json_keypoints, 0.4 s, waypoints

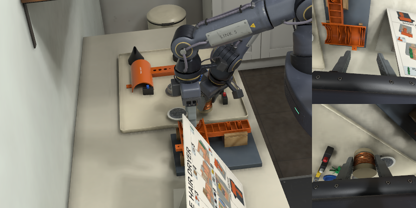R 442 -48 816, 25 -31 -92, 77 64 0, 49. L 519 208 967, 0 0 -100, 0 100 0, 60. Base. Camera 617 1322 1810, -1 -81 -58, -99 7 -9
{"right": {"points": [411.6, -11.5, 926.3, 415.7, -70.2, 816.2, 468.5, -26.4, 816.2]}, "left": {"points": [519.0, 208.1, 1087.2, 519.1, 247.6, 967.0, 519.2, 167.6, 967.3]}, "base": [0.0, 0.0, 0.000]}

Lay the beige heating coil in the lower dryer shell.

{"right": {"points": [455.7, 8.6, 990.9, 429.0, -7.4, 870.8, 483.6, 23.2, 870.9]}, "left": {"points": [519.0, 207.9, 1087.2, 519.2, 247.5, 967.0, 519.3, 167.5, 967.3]}}
